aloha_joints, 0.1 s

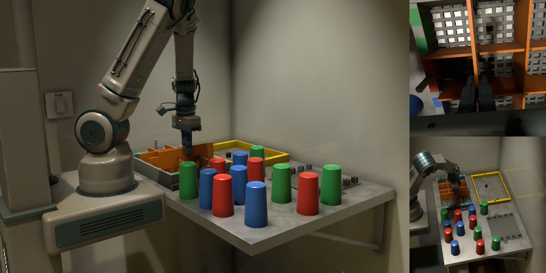R joints -134 -29 -106 137 -43 43 60, 375 99 90, 0 0 -100, -1 100 0, 3. Torso joints 572. Base. Camera -288 -1002 413, 54 81 -21, 83 -56 -3
[-2.339, -0.513, -1.846, 2.384, -0.759, 0.757, 1.049, 0.03, 0.572, 0.000, 0.000, 0.000]

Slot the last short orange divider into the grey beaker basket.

[-2.344, -0.515, -1.851, 2.384, -0.763, 0.755, 1.052, 0.00, 0.572, 0.000, 0.000, 0.000]
